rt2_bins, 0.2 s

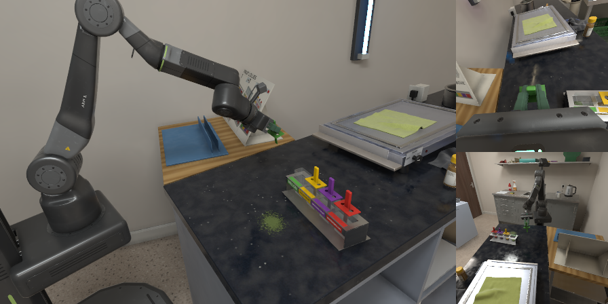R 674 -268 998, 80 -11 -59, -22 -97 -12, 15. Base. Camera 4 -862 1366, 55 70 -45, 76 -64 -8

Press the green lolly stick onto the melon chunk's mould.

0 122 91 130 122 150 123 255 128 128 128
